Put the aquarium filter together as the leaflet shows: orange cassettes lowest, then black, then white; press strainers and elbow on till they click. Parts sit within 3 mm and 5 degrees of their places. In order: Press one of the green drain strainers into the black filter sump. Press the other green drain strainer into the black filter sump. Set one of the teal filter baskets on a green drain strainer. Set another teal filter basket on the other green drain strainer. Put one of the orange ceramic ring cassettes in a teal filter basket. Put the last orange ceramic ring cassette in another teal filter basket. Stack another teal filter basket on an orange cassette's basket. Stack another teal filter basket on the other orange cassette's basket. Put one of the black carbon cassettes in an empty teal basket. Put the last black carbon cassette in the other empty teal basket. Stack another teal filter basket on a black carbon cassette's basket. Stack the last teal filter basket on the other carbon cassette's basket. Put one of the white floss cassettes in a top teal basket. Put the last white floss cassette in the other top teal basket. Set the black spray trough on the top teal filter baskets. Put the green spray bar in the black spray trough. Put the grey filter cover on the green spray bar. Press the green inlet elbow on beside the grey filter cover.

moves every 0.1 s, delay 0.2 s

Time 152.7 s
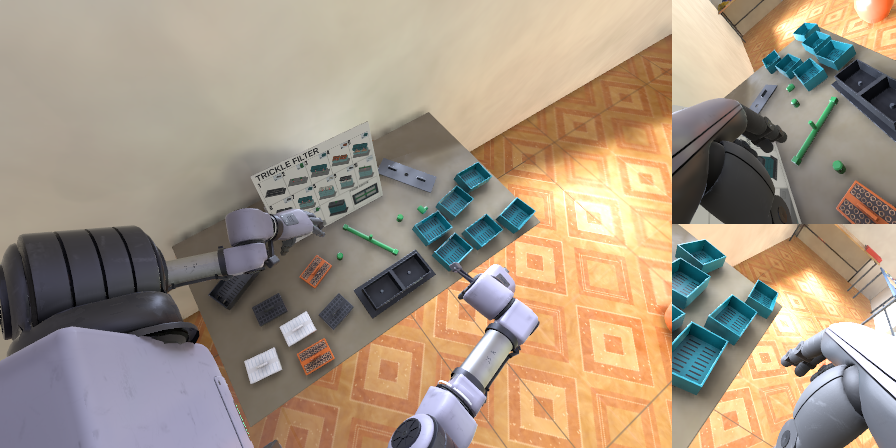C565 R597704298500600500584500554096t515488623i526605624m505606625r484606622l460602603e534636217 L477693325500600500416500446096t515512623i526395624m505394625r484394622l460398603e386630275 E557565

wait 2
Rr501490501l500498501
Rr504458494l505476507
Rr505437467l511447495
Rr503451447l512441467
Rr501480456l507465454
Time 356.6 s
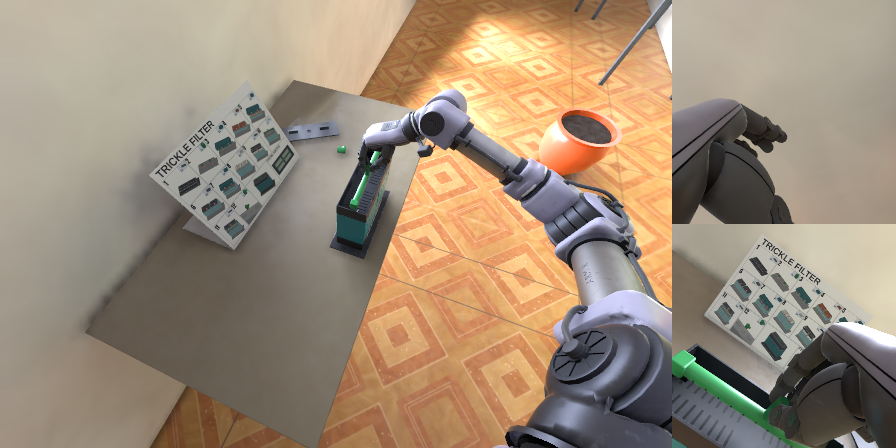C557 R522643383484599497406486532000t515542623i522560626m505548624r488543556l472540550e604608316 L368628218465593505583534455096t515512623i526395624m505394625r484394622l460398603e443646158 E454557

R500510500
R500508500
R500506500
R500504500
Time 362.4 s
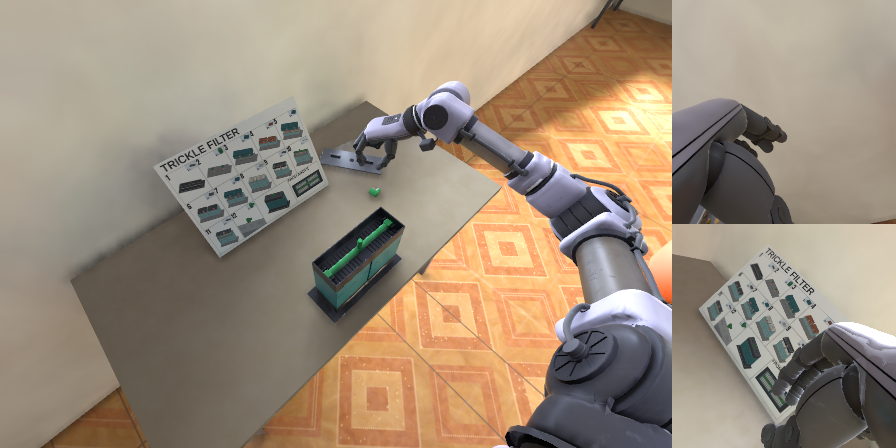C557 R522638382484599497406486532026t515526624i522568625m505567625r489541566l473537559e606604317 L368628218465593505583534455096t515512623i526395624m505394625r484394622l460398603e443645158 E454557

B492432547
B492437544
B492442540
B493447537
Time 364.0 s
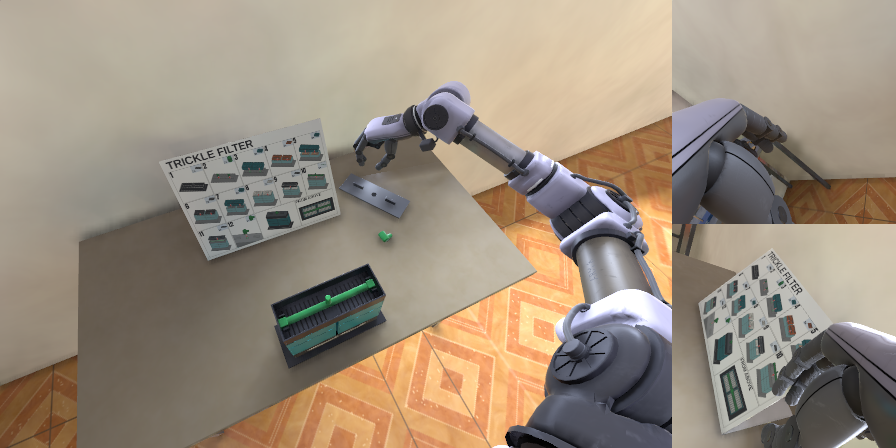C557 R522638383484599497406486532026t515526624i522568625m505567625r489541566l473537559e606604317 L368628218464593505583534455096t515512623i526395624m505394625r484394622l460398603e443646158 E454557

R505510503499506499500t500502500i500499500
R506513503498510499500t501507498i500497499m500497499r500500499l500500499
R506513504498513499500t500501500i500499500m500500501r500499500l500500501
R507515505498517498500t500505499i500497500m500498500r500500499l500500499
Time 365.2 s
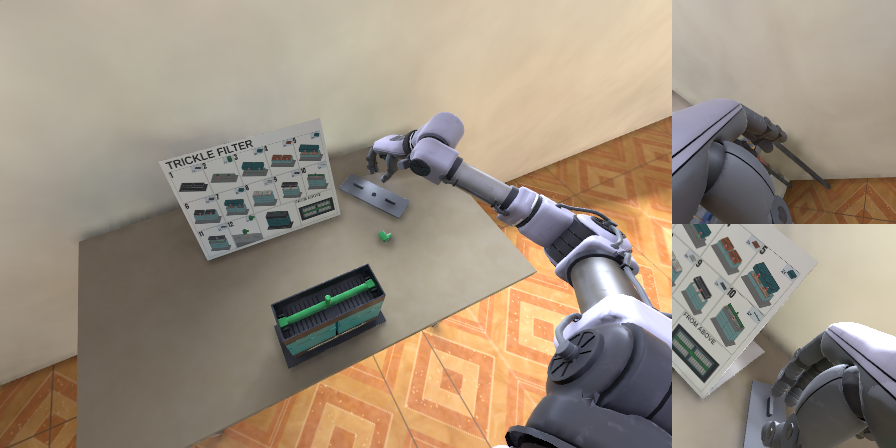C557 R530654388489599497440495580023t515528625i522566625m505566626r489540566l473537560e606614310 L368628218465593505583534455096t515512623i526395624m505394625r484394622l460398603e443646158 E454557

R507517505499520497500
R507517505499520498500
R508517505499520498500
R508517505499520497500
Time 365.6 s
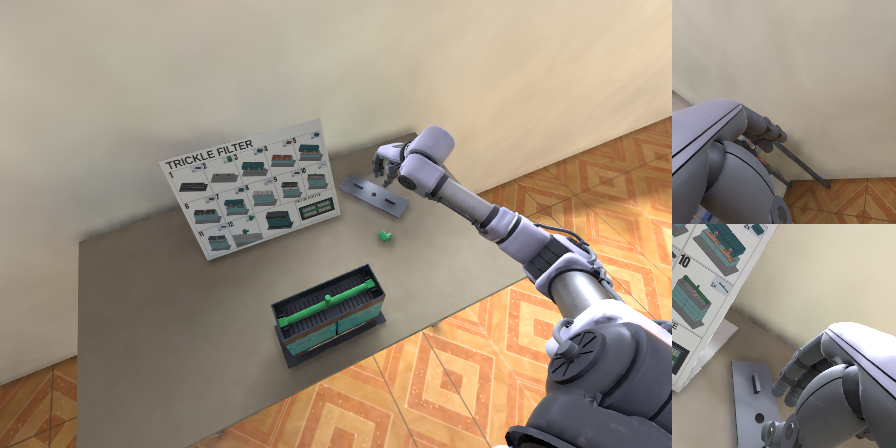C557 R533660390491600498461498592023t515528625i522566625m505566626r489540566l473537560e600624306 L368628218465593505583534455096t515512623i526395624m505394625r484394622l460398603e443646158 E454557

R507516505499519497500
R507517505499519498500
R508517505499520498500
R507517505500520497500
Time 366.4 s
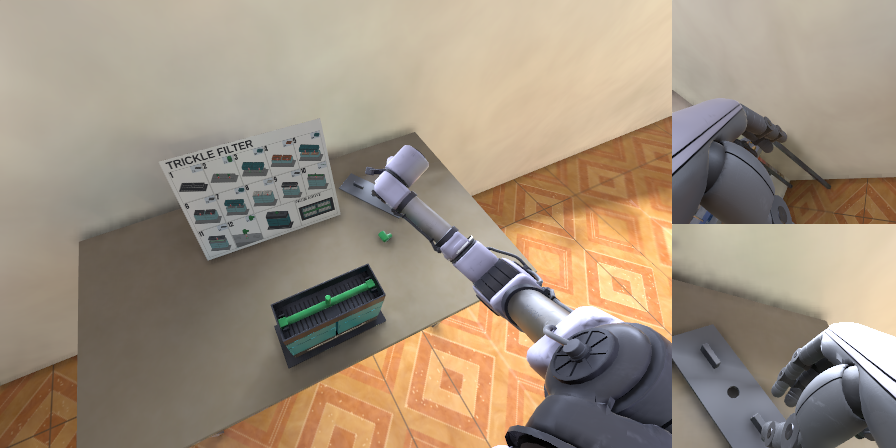C557 R540675394496600499521501598023t515528625i522566625m505566626r489540566l473537560e582638301 L368628218464593505583534455096t515512623i526395624m505394625r484394622l460398603e443646158 E454557

R505514505500516498500
R505513504500514498500
R506512503500511498500
R505510503500508499500
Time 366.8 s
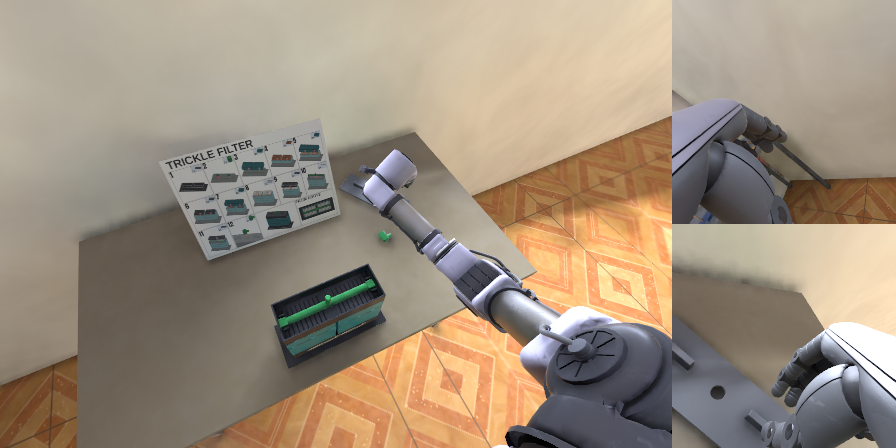C557 R543681396498600500545501590023t515528625i522566625m505566626r489540566l473537560e572640301 L368628218464593505583534455096t515512623i526395624m505394625r484394622l460398603e443646158 E454557

R504508502500505499500
R502504502
hold
hold
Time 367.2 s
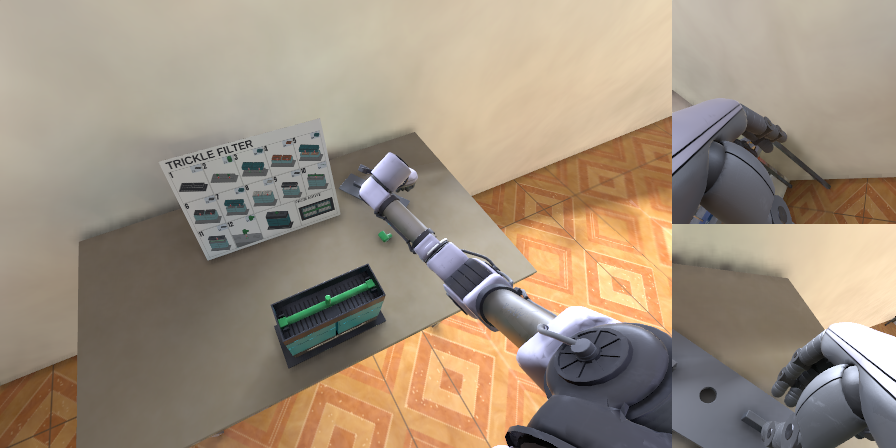C557 R545685397500600500554500584023t515528625i522566625m505566626r489540566l473537560e568640302 L368628218465593505583534455096t515512623i526395624m505394625r484394622l460398603e443646158 E454557

hold
R500509499t500502500m500499500
R500517498t500506499i500498500m500497499r500500499l500500499
R500520497t500501500i500499500m500498500
R500517498i500498500m500499500
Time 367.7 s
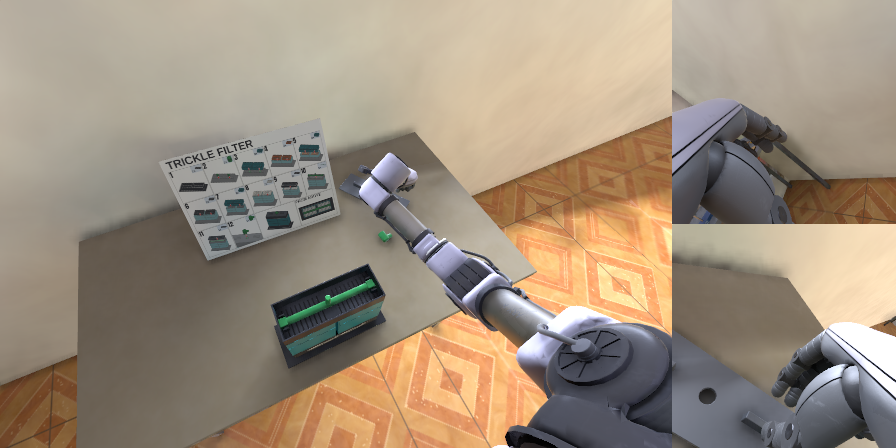C557 R545686397500600500554500584022t515528625i522566625m505566626r489540566l473537560e567640302 L368628218465593505583534455096t515512623i526395624m505394625r484394622l460398603e443646158 E454557

R500514500i500499500
R500509500r500500501l500500501
R500504500
hold
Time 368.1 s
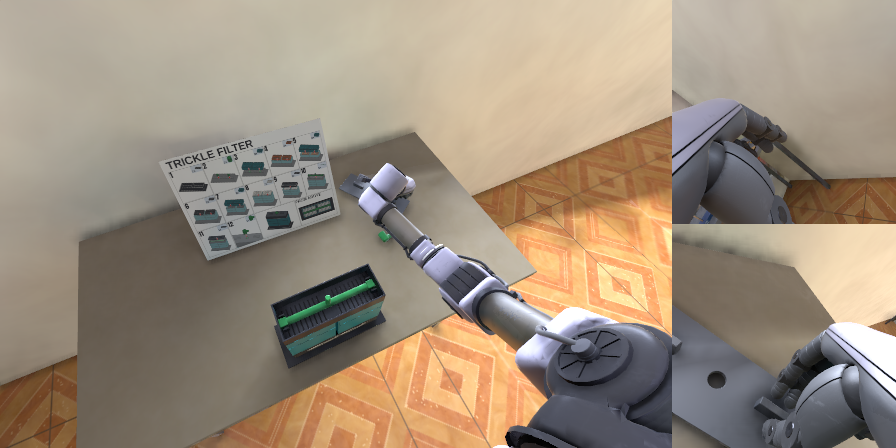C557 R545693397500600500554500584019t515530624i522564625m505564626r489540565l473537559e565641301 L368628218465593505583534455096t515512623i526395624m505394625r484394622l460398603e443646158 E454557

hold
Rt500504500i500497500m500496500
Rt500505500i500495500m500495500
Rt500506500m500494500
Rt500507500i500495500m500494500
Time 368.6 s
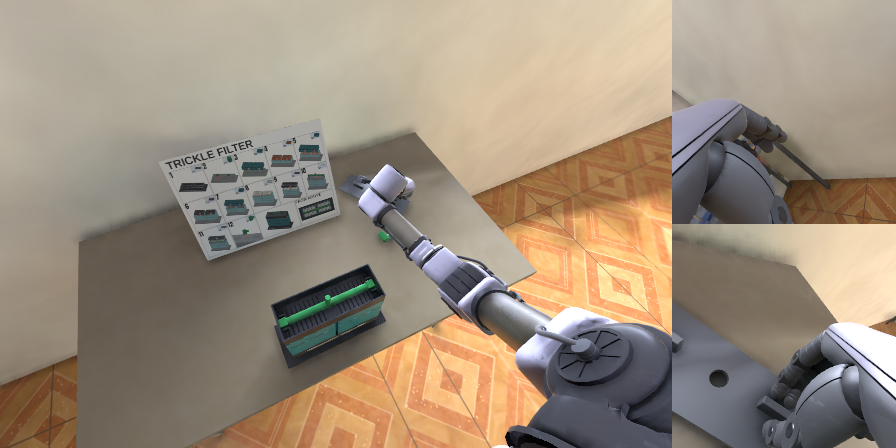C557 R545694397500600500554500584018t515530625i522563625m505563626r489540566l473537560e565641300 L368628218465593505583534455096t515512623i526395624m505394625r484394622l460398603e443646158 E454557

Rt500507500i500495500m500497500
Rt500507499i500495500m500500499
Rt501504499i500499500m500498499
Rt502515494i499493497m500491496r500500498l500500499
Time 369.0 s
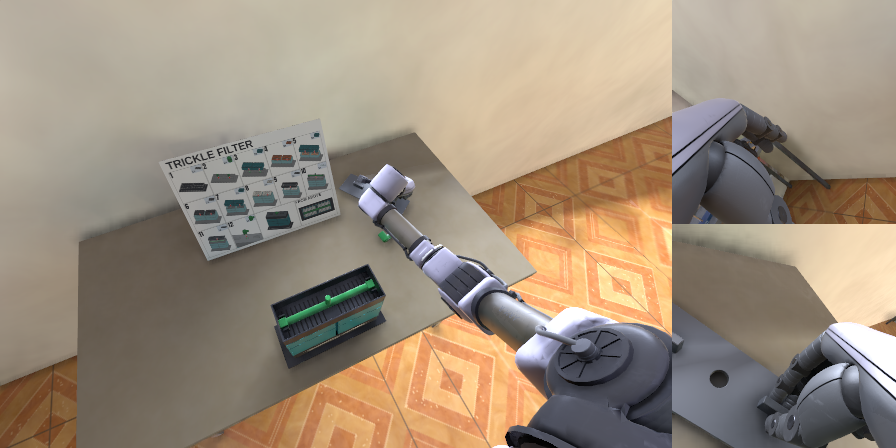C557 R545694397500600500554500584006t514536625i521557626m505557626r489540566l473537560e565641300 L368628218465593505583534455096t515512623i526395624m505394625r484394622l460398603e443646158 E454557

Rt504527488i499486494m500485493r500500497l500500497
Rt505536481i498481491m500481490r500500497
R500497499t505535482r500500497l500500497
R500489499r500500497
R500476500r500500497l500500498
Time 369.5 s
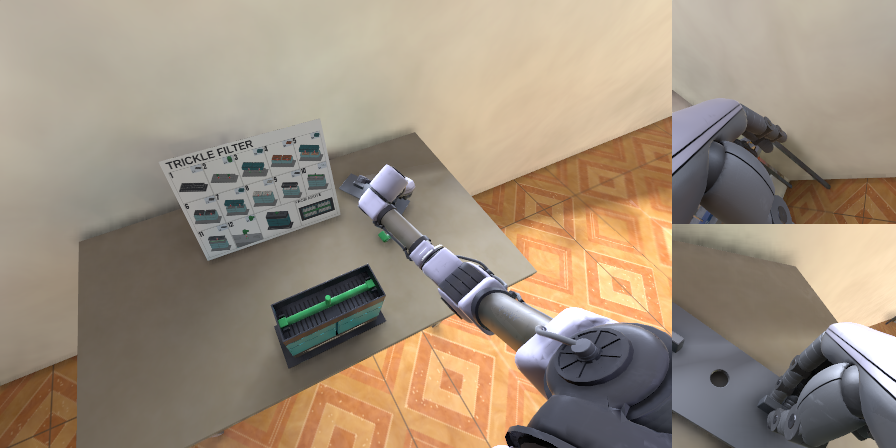C557 R545694397500600500554500584002t514539624i521556625m505556625r489540563l473537557e565641300 L368628218465593505583534455096t515512623i526395624m505394625r484394622l460398603e443646158 E454557

R500463501r500500497l500500498
R500455501
R500452501r500501497l500501498
R500459501500500500500
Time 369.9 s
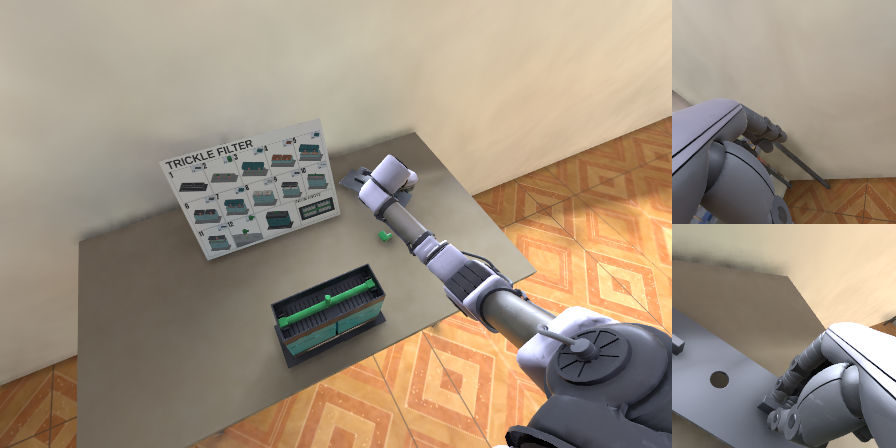C557 R545683396500600500554500584002t514539624i521556625m505555625r489540559l473537554e568640301 L368628218465593505583534455096t515512623i526395624m505394625r484394622l460398603e443645158 E454557

R500468501
R500481500r500501499l500501498
hold
hold
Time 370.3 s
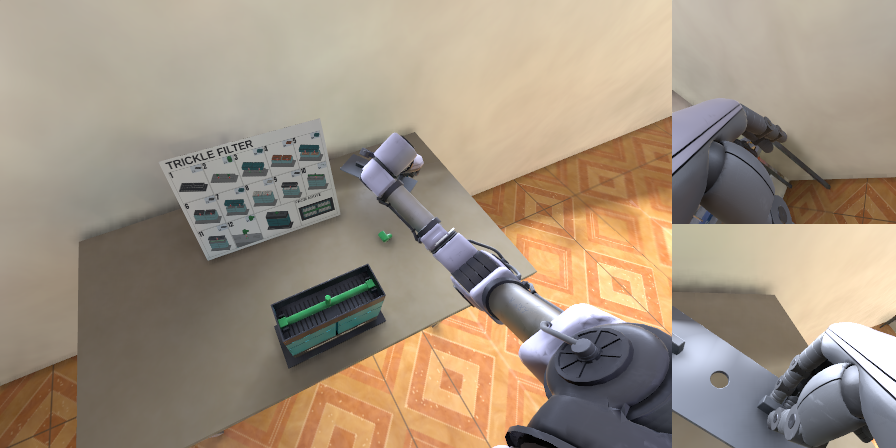C557 R545668397500600500554500584002t514539624i521556625m505555625r488541557l473538553e571637305 L368628218465593505583534455096t515512623i526395624m505394625r484394622l460398603e443645158 E454557

hold
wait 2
R499499501
hold
hold
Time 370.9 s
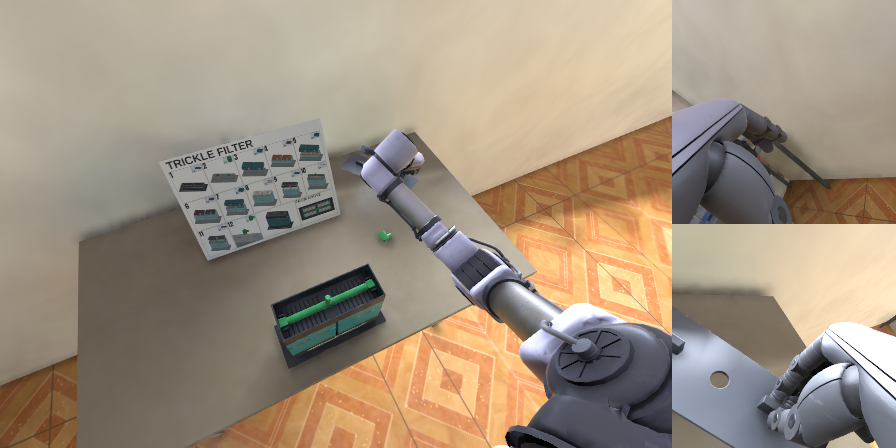C557 R545667397500600500554500584002t514539624i521556625m505555625r488542556l472539551e571637306 L368628218465593505583534455096t515512623i526395624m505394625r484394622l460398603e443645158 E454557

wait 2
B494500502
B483499507
B470498512
B458498516
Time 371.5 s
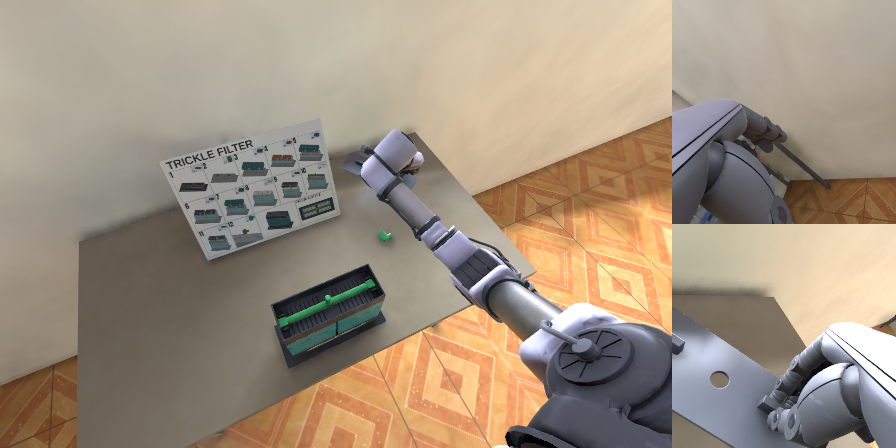C557 R545667397500600500554500584002t514539624i521556625m505555625r488542556l472539551e571637305 L368628218465593505583534455096t515512623i526395624m505394625r484394622l460398603e444646157 E454557

B449497519
B442496523
R501500500 B435495526
B433495526
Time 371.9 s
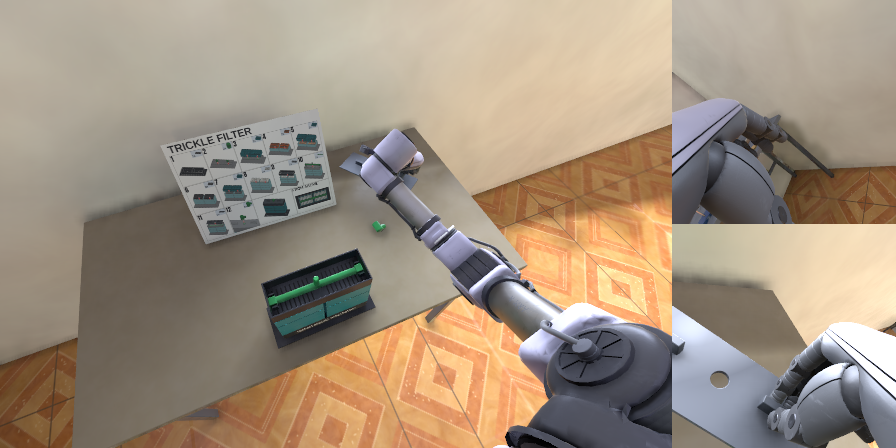C557 R545667397500600500554500584002t514539624i521556625m505555625r488542556l472539551e571637306 L368628218465593505583534455096t515512623i526395624m505394625r484394622l460398603e443645158 E454557

B432495526
B435496526
B440496524
R498498502501500501500 B446496521
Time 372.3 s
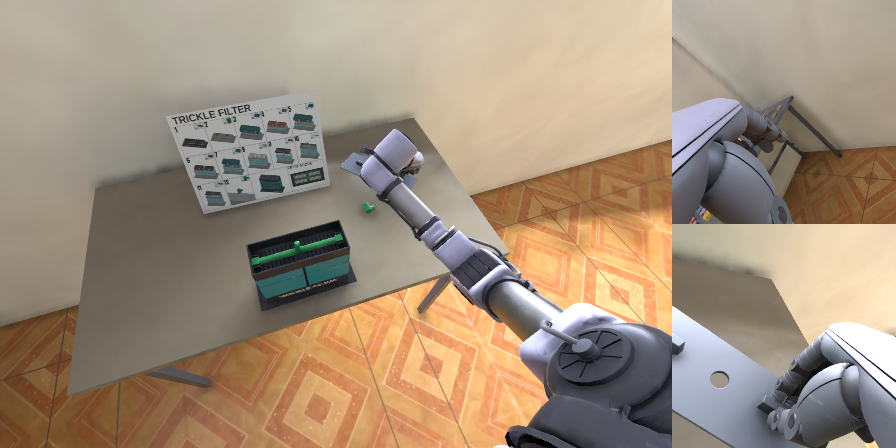C557 R545667397501600500554500584002t514539624i521556625m505555625r488542556l472539551e571637306 L368628218465593505583534455096t515512623i526395624m505394625r484394622l460398603e443645158 E454557

B457497517
B467498513
B479499508
hold
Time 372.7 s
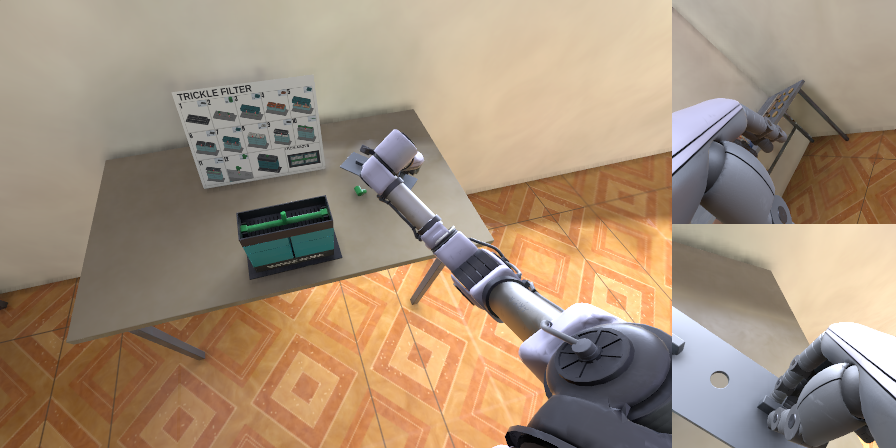C557 R545667397500600500554500584002t514539624i521556625m505555625r488542556l472539551e571637306 L369628218465593505583534455096t515512623i526395624m505394625r484394622l460398603e443645158 E454557

hold
hold
hold
hold
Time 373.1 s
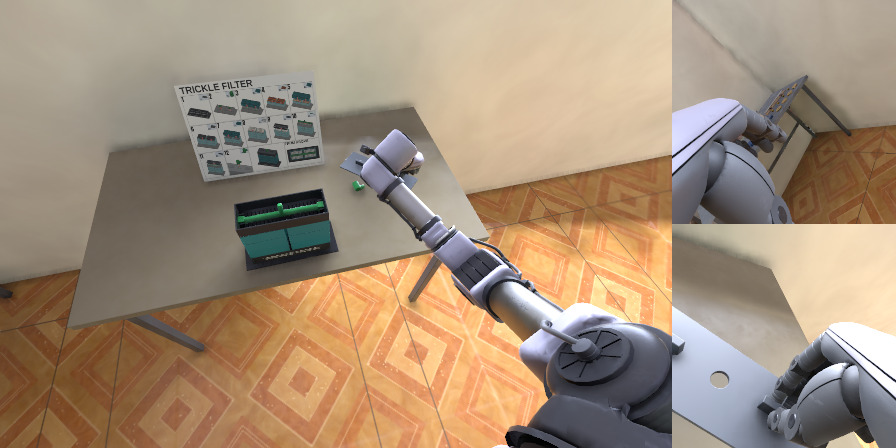C557 R545667397500600501554500584002t514539624i521556625m505555625r488542556l472539551e571637306 L368628218465593505583534455096t515512623i526395624m505394625r484394622l460398603e443645158 E454557

hold
hold
R500491500
R500482500
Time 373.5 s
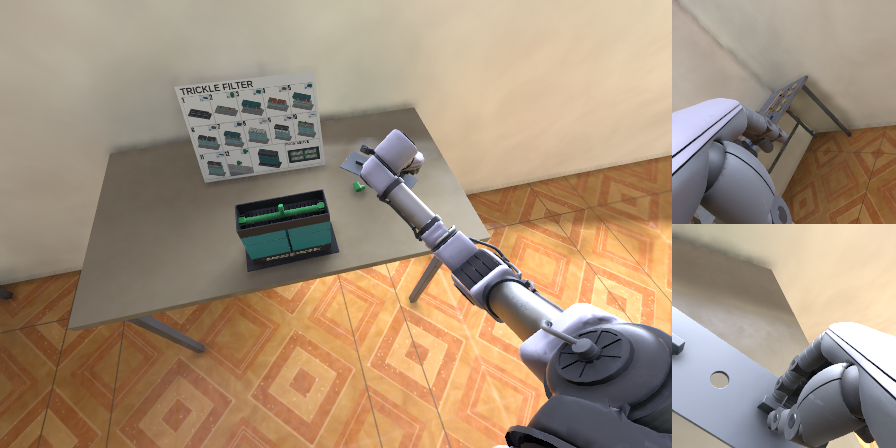C557 R545667397500600500554500584002t514539624i521556625m505555625r488542556l472539551e571637306 L368628218465593505583534455096t515512623i526395624m505394625r484394622l460398603e443645158 E454557

R499468500500497500500
R496459499500494501500
R487452493500489501500
R477454487500485501500
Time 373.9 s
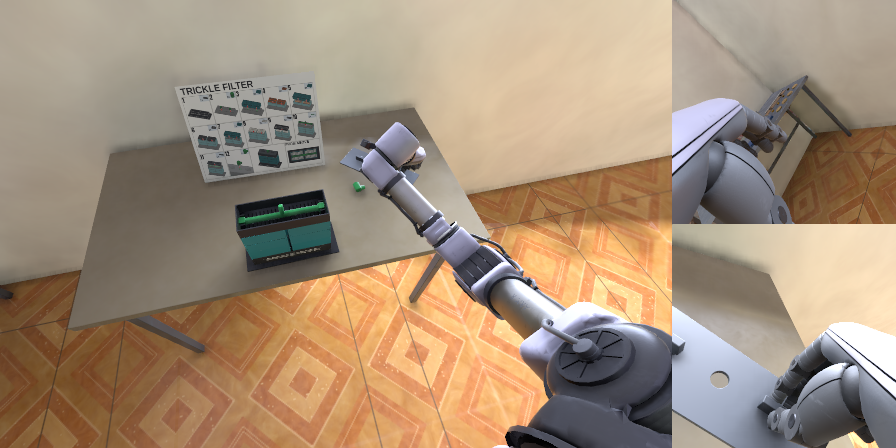C557 R545662397500600500554500584002t514539624i521556625m505555625r488542556l472539551e572635307 L368628218465593505583534455096t515512623i526395624m505394625r484394622l460398603e443645158 E454557

R464462479500483501500
R457474475500483501500
R451483472500483501500t507534482i498481491m500483491r500501499l500501500
R449488472500483501500
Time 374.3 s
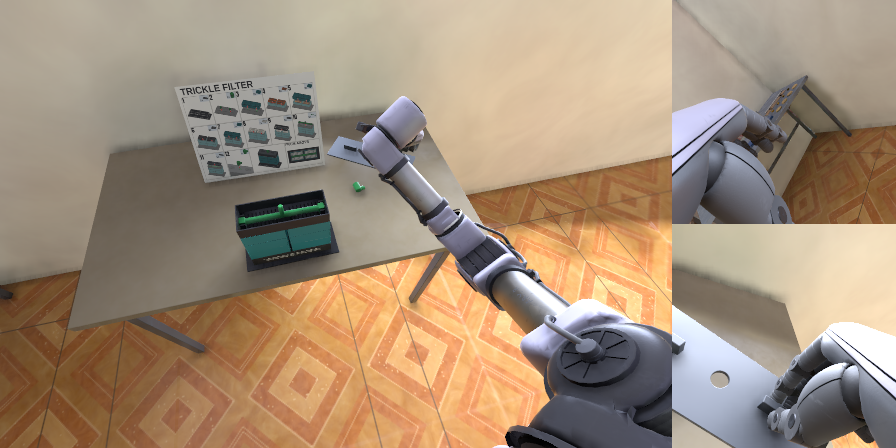C557 R535642392499600501536499593002t514539624i521556625m505555625r488542556l472539551e571633310 L368628218465593505583534455096t515512623i526395624m505394625r484394622l460398603e443646158 E454557

R449493472500483502500
R449495471500483502500
R450498471501484501500
R450499472501484501500
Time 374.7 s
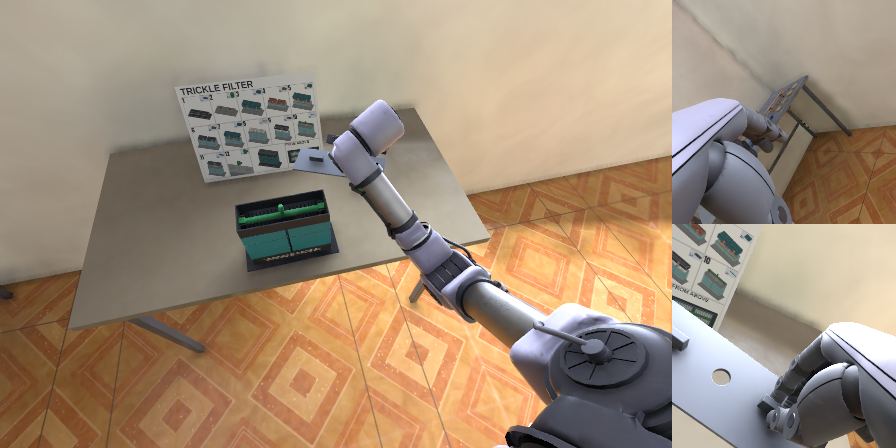C557 R515636380497600501511499599001t515539624i521556625m505555625r488543555l472540551e554638304 L368628218464593505583534455096t515512623i526395624m505394625r484394622l460398603e443646158 E454557

R453502474500484501500
R459503477500486501500
R467506481500489501500
R474508485500492501500
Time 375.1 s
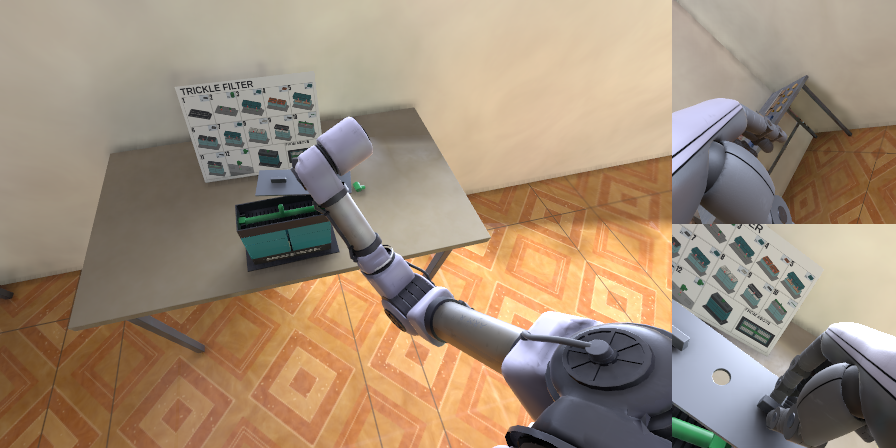C557 R494636368496600501488498599001t515539624i521556625m505555625r488543555l472540551e535641294 L368628218464593505583534455096t515512623i526395624m505394625r484394622l460398603e443646158 E454557

R484510490500496501500
R492510495500498501500
R498507499500499501500t504534482m500485492
R499502500
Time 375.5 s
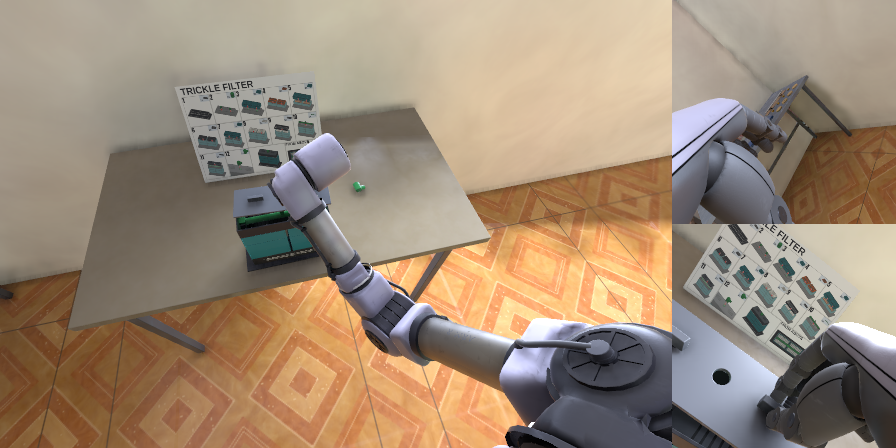C557 R483639361495600501476498597001t515539624i521556625m505555625r488543555l472540551e526642285 L368628218464593505583534455096t515512623i526395624m505394625r484394622l460398603e443646158 E454557

hold
hold
R500503500500498501500
R500506501500497501500
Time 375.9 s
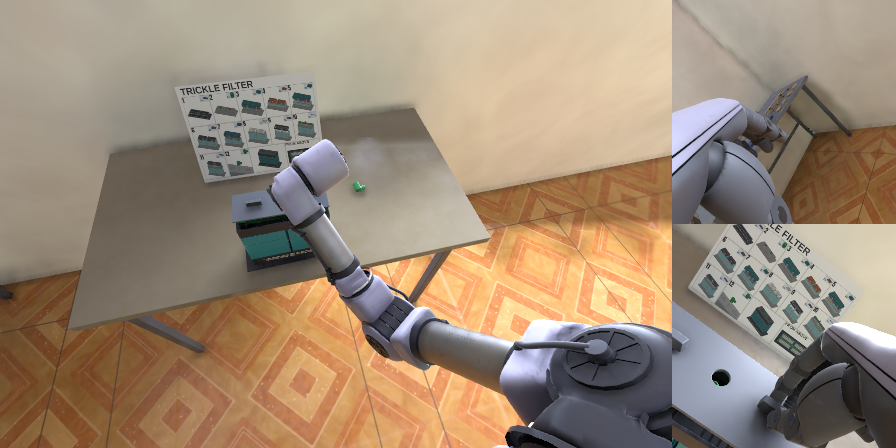C557 R482641361495600501475498597001t515539624i521556625m505555625r488543555l472540551e527643284 L368628218465593505583534455096t515512623i526395624m505394625r484394622l460398603e443646158 E454557

R501507501500497500500
R500507500
R500509500
R500510500
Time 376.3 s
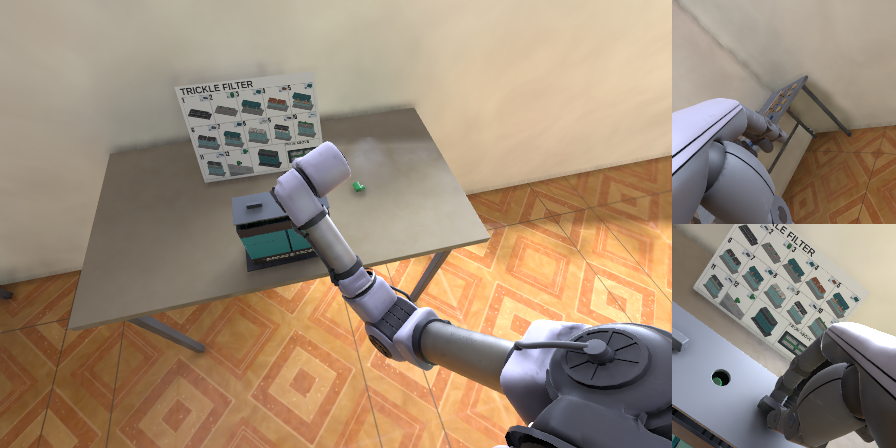C557 R482643361494600501472498596001t515539624i521556625m505555625r488543555l472540551e528643284 L368628218465593505583534455096t515512623i526395624m505394625r484394622l460398603e443645158 E454557

R500509500
R500506500
R500505500
R501504500
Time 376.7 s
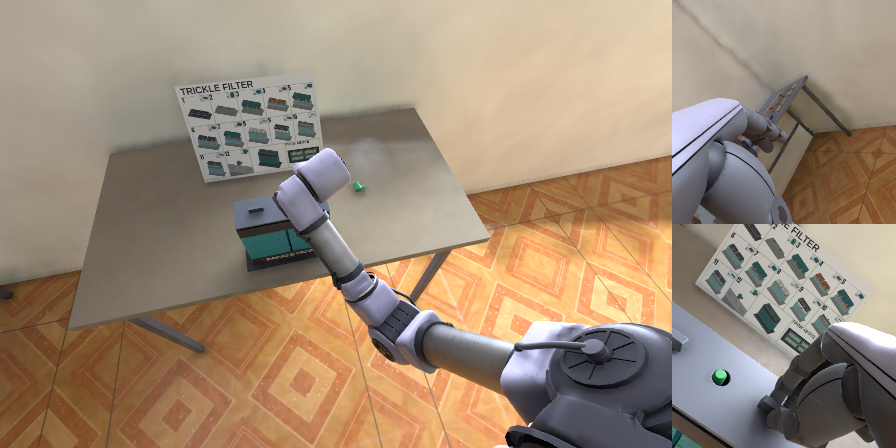C557 R482646361494600501471498596001t515539624i521556625m505555625r488543555l472540551e530645283 L368628218465593505583534455096t515512623i526395624m505394625r484394622l460398603e443645158 E454557

hold
hold
R500500500
hold
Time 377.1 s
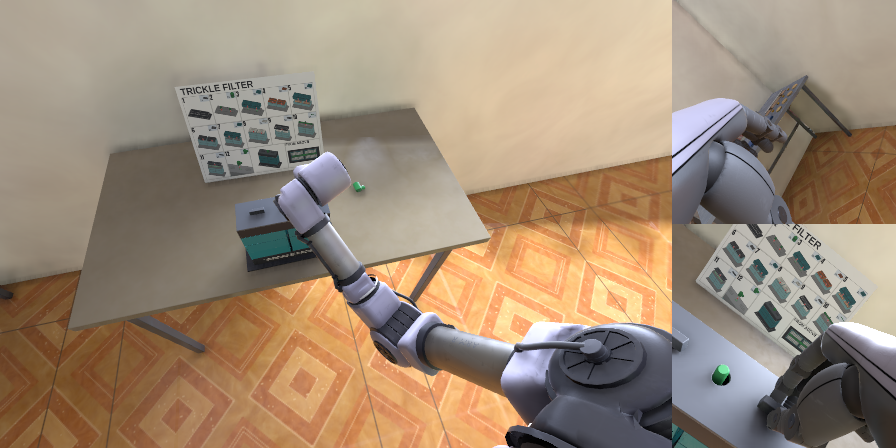C557 R482648361494600501471498596001t515539624i521556625m505555625r488543555l472540551e531645282 L368628218465593505583534455096t515512623i526395624m505394625r484394622l460398603e443645158 E454557

Rt503526488i499485493m500488494
Rt501509497i500495498m500496498
R499500500t500499500i500501500m500501500
R499499500
hold
R500499500t500500499i500501500m500501500
R500498500t500498500i500503500m500503500
R500497500t500493500i501507500m500507500r500499503l500499502
R500496500t500490500i501509500m500509500r500497506l501498505
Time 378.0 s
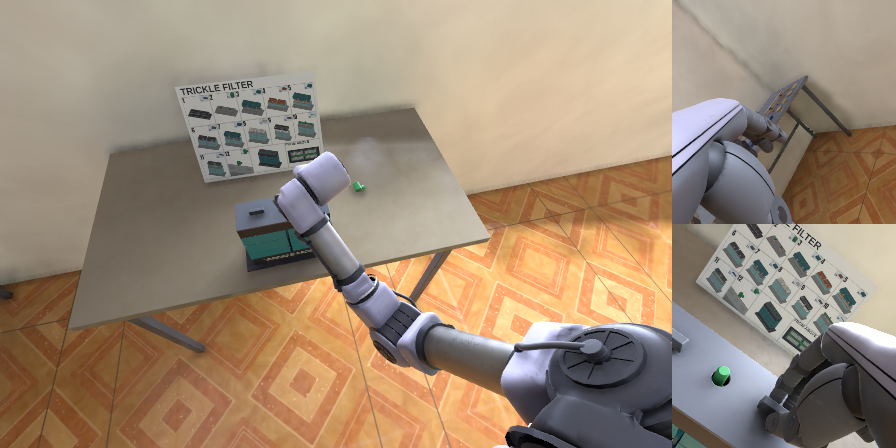C557 R482648361494600501471498596006t515536624i521558626m505557626r488543555l472540551e530645282 L368628218465593505583534455096t515512623i526395624m505394625r484394622l460398603e443645158 E454557

R500493500t500490500i501510500m500510500r500497507l501498506
R500489500t500490500i501510500m500510500r500499506l500499505
R500484500t500490500i501510500m500510500r500500504l500500503
R500480500t500491500i501508500m500509500r500500503l500500502
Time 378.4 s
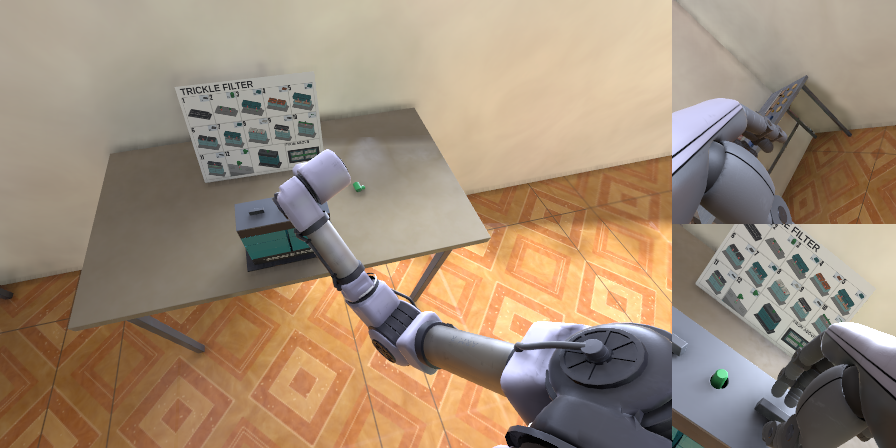C557 R482646361494600501471497596025t515527624i522568625m505567626r489540561l473538556e530644283 L368628218465593505583534455096t515512623i526395624m505394625r484394622l460398603e443646158 E454557

R500481500
R500486500
R500492500
hold
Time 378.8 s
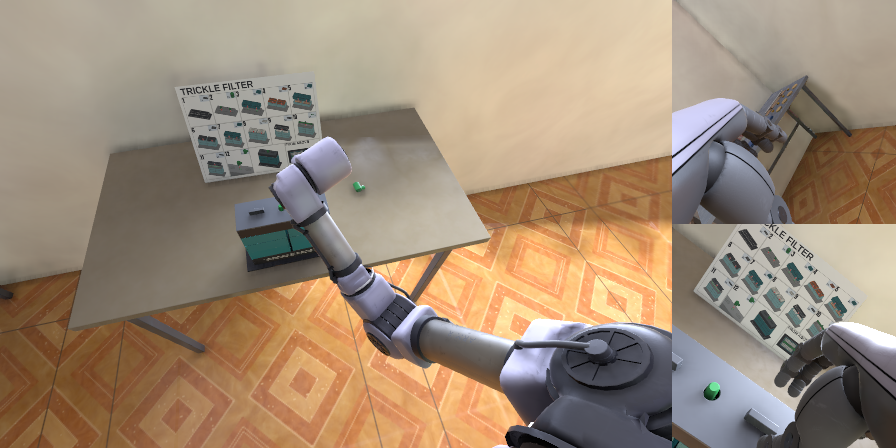C557 R482639361494600501471497596047t515516624i523578625m505578626r489540566l473538559e527642285 L368628218465593505583534455096t515512623i526395624m505394625r484394622l460398603e443646158 E454557

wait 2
Rt500499500i500501500m500499499
Rt501493501i501508501m500489495
Rt500484501i501516501m500474480
Rt500478499i502518500m500469462
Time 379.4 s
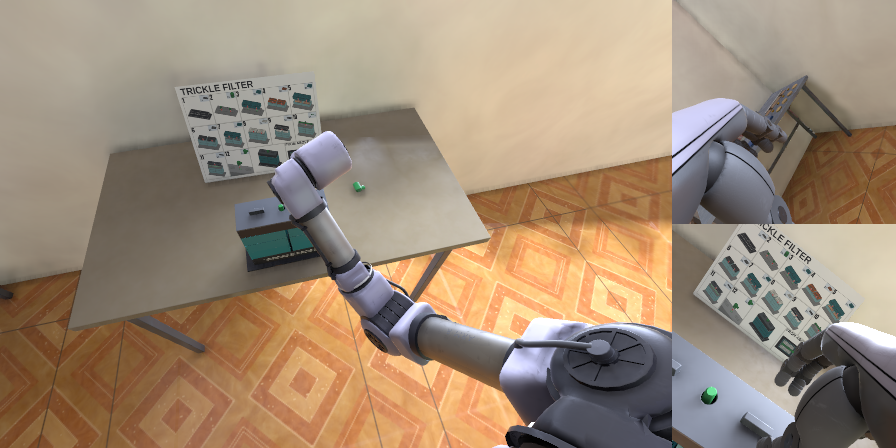C557 R482637361494600501471498596049t514515624i523579625m505579625r489540566l473538559e526641286 L368628218465593505583534455096t515512623i526395624m505394625r484394622l460398603e443646158 E454557

Rt500481498i502517498m500479459
Rm500492473
Rm500499490
Rm500500496
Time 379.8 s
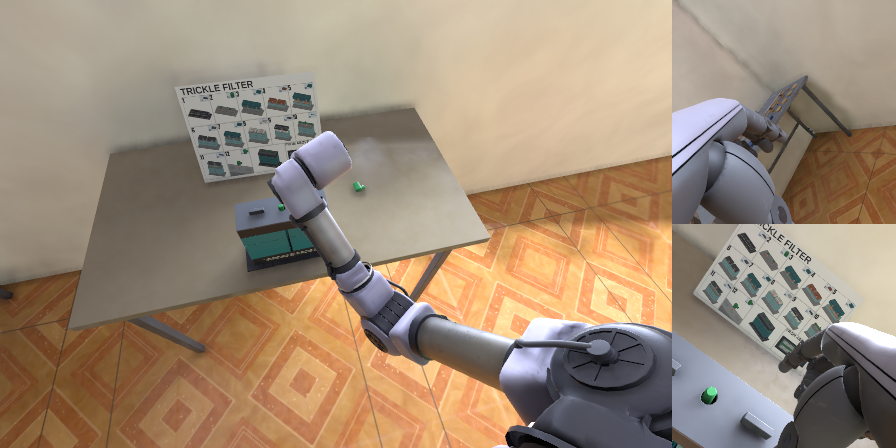C557 R482637361494600501471498596061t515496625i525598626m505547594r489540566l473538559e526641286 L368628218465593505583534455096t515512623i526395624m505394625r484394622l460398603e443646158 E454557

hold
B501497500
B502490500
B503479500
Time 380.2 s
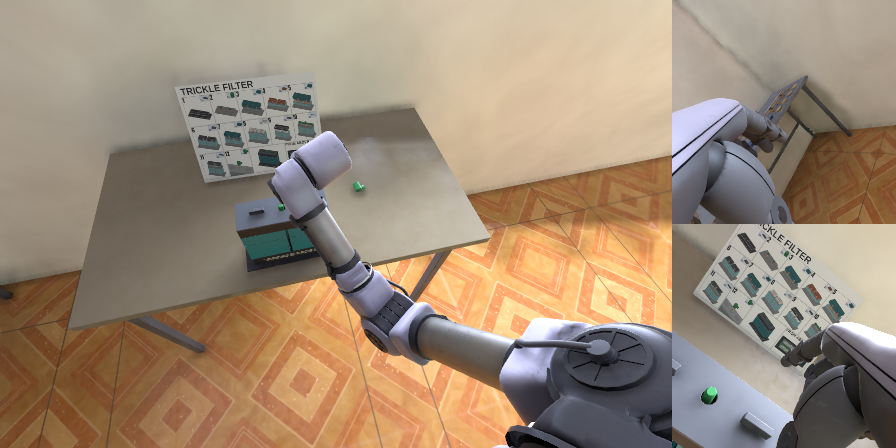C557 R482637361494600501471498596071t515488623i526605625m505544574r489540566l473538559e526641286 L368628218465593505583534455096t515512623i526395624m505394625r484394622l460398603e443645158 E454557

B503466500
B504456501
B506446501
B507440501
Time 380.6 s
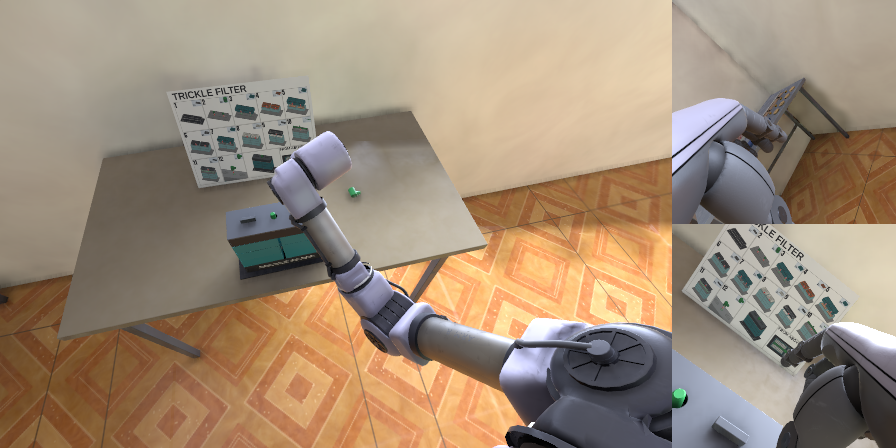C557 R482637361494600501471498596071t515488623i526605625m505544574r489540566l473538559e525641284 L368627218465593505583534455096t515512623i526395624m505394625r484394622l460398603e442645156 E454557

B508436500
B508432500
B508430501
B508432501
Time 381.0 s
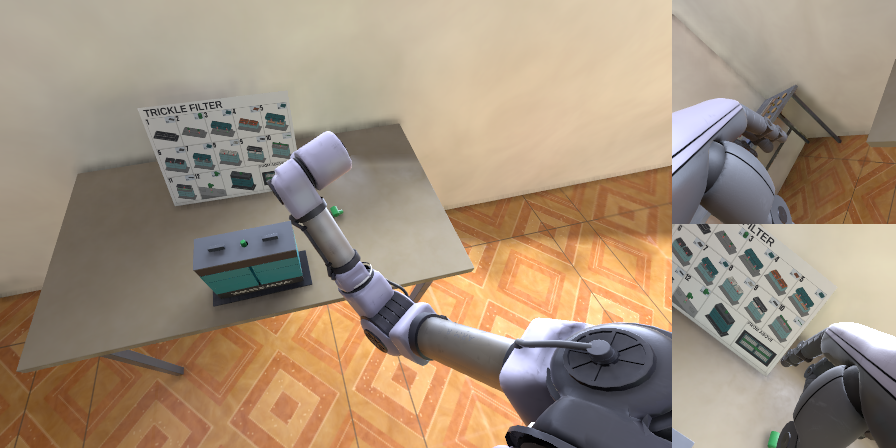C557 R482637361494600501471498596071t515488623i526605625m505544574r489540566l473538559e524641283 L368627218465593505583534455096t515512623i526395624m505394625r484394622l460398603e441645155 E454557

B507435501
B507442500
B506449501
B505457501
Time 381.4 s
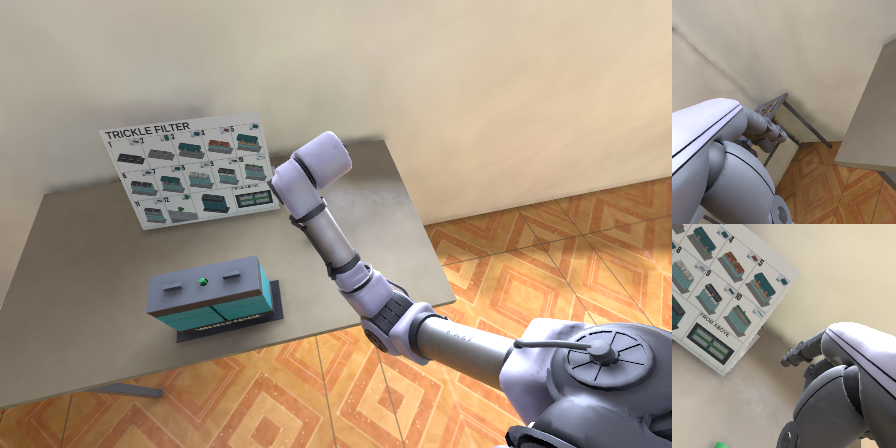C557 R482637361494600501471497596071t515488623i526605625m505544574r489540566l473538559e524641284 L368628218465593505583534455096t515512623i526395624m505394625r484394622l460398603e441646155 E454557

B503468500
B502480500
B501490500
hold
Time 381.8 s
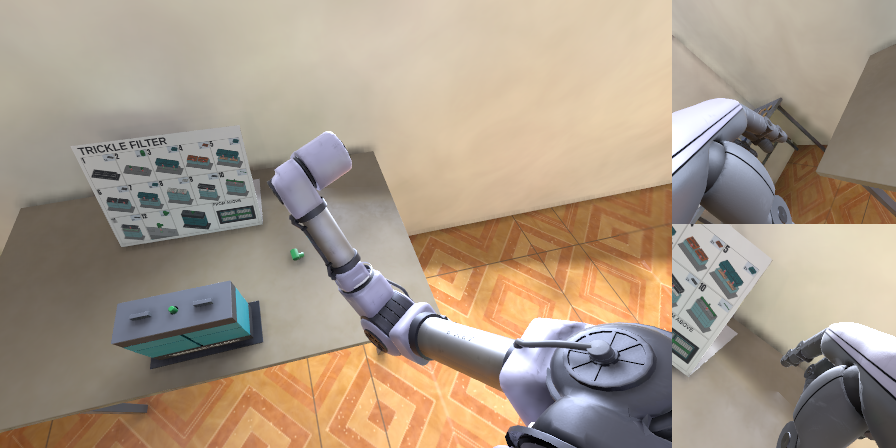C557 R482637361494600501471497596071t515488623i526605625m505544574r489540566l473538559e525641285 L369628218465593505583534455096t515512623i526395624m505394625r484394622l460398603e442646157 E454557

hold
hold
hold
hold
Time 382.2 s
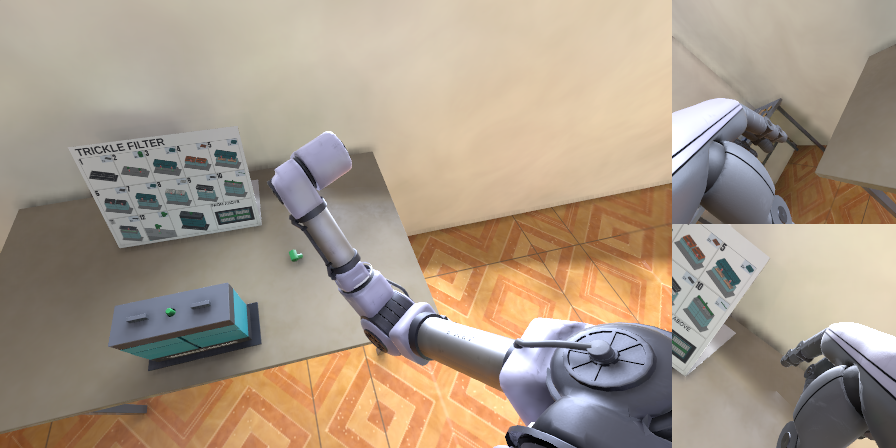C557 R482637361494600501471498596071t515488623i526605625m505544574r489540566l473538559e526641286 L368628218464593505583534455096t515512623i526395624m505394625r484394622l460398603e443645158 E454557

R499505498501498500500t500507501i500497501
R498511496503495501500t500511501i499494501
R498516494505491501500t500512501i499491501
R498516494507487502500t500511500i499490500
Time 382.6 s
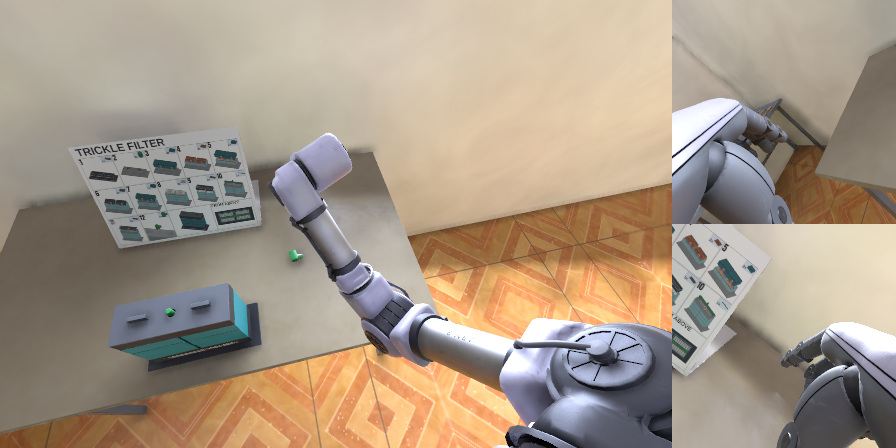C557 R481638360494600502470496595066t515493624i526603625m505544574r489540566l473538559e527642286 L368628218465593505583534455096t515512623i526395624m505394625r484394622l460398603e443646158 E454557

R497517494509484502500t500511500i499490500
R497518494510483502500t500511500i499490500
R497520493511483501500i499490500
R498520493511483501500t500505500i499490500
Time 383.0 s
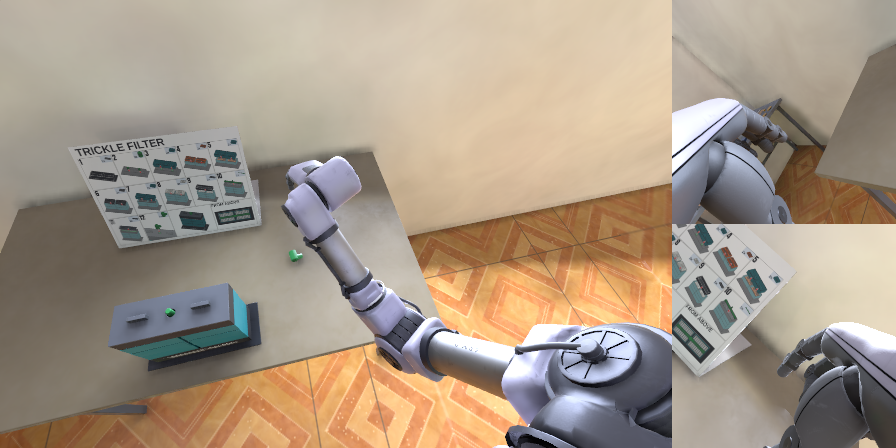C557 R480645358491599511452486587044t515507624i524589626m505544574r489540566l473538559e533647280 L368628218465593505583534455096t515512623i526395624m505394625r484394622l460398603e443645158 E454557

R497519493511483500500t500505500i500497500
R497520493512483499500t501517498i499487498m500500497r500500498l500500498
R497520493512483499500t500499500i500498500m500499500r500500501l500500501
R497520493511484499500t500501500i500496500m500500501r500500501l500500501
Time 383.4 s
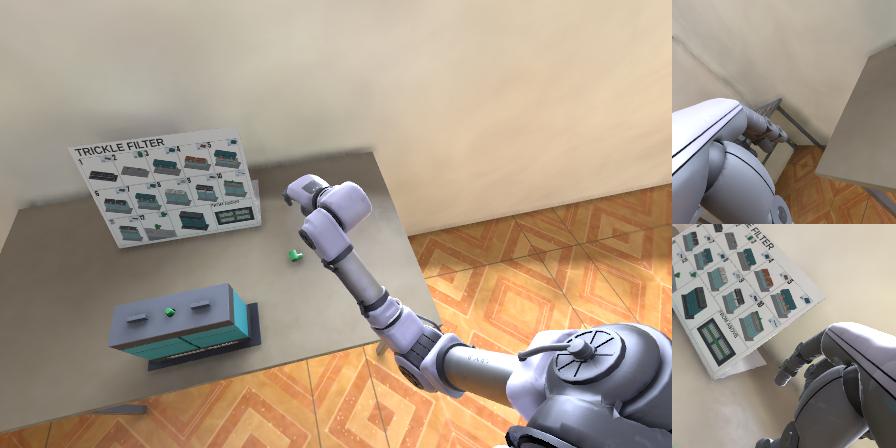C557 R479653356486596524433473569031t515516624i523580626m505544574r489540566l473538559e542652273 L368628218465593505583534455096t515512623i526395624m505394625r484394622l460398603e443645158 E454557

R497520494512484498500t499493501i500505501
R497520494512484497500i500503500
R497520493512484497500t500497500
R498519494512485497500
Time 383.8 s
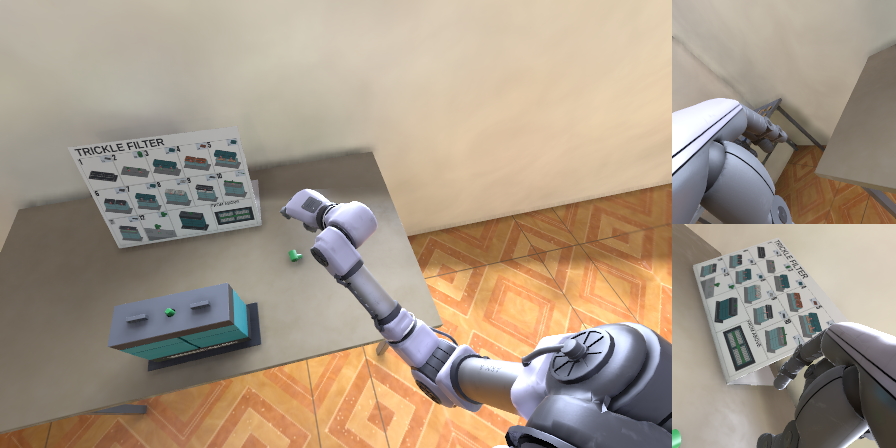C557 R477661354482591537418466545028t515517625i523576626m505544574r489540566l473538560e550654267 L368628218465593505583534455096t515512623i526395624m505394625r484394622l460398603e443645158 E454557

R498520494512485496500
R497520494512485495500
R496519493513485495500
R496519493513485494500
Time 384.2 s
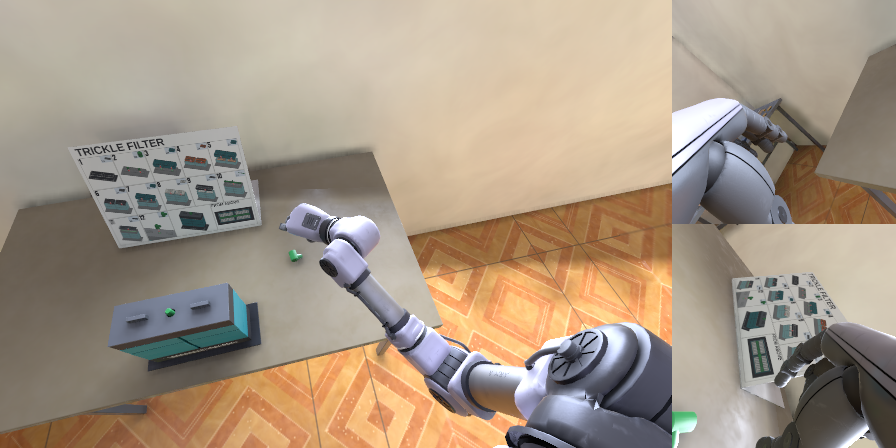C557 R476669352478585548408465520031t515515624i523578626m505544574r489540566l473538560e556656264 L368628218465593505583534455096t515512623i526395624m505394625r484394622l460398603e443645158 E454557

R497520493513486493500
R497520494513487493500
R497519494512488494500
R497517494511489494500
